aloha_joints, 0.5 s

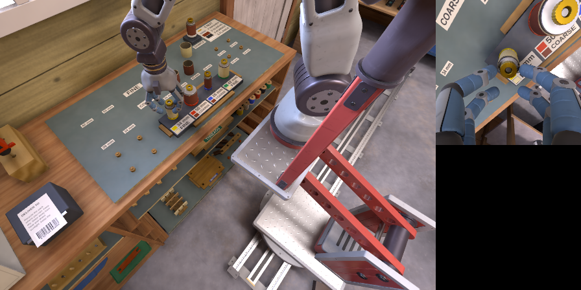R joints -33 18 127 0 35 171, 637 227 935, 0 0 -100, -74 -67 0, 30, tips 18 -23 146, 18 23 146, -18 22 146, -18 -22 146. Torso joints 402. Base. Camera 237 460 1444, 31 -38 -87, -77 -64 1
[-0.573, 0.321, 2.210, 0.001, 0.614, 2.982, 0.24, 0.018, -0.023, 0.146, 0.018, 0.023, 0.146, -0.018, 0.022, 0.146, -0.018, -0.022, 0.146, 0.402, 0.000, 0.000, 0.000]

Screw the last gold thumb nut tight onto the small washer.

[-0.560, 0.300, 2.244, -0.005, 0.602, 2.272, 0.23, 0.018, -0.023, 0.146, 0.018, 0.023, 0.146, -0.018, 0.021, 0.146, -0.018, -0.022, 0.146, 0.402, 0.000, 0.000, 0.000]
